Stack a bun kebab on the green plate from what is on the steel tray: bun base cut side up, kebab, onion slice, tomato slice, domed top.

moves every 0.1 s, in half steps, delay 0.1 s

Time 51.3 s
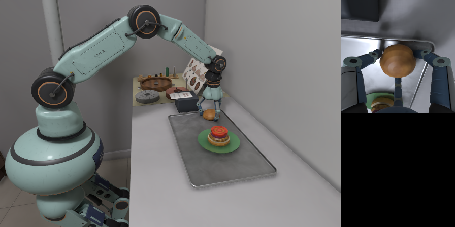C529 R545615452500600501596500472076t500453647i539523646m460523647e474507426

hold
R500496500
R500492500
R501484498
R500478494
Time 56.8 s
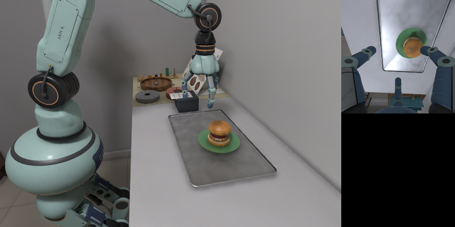C529 R524569400500600500596500472107t500438647i553531646m447531647e443473402

hold
hold
hold
hold
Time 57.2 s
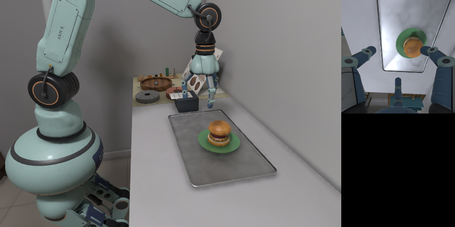C529 R524569400500600500596500472107t500438647i553531646m447531647e443473402

hold
hold
hold
hold
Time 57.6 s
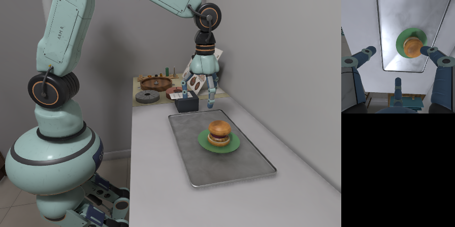C529 R524569400500600500596500472107t500438647i553531646m447531647e443473402

done
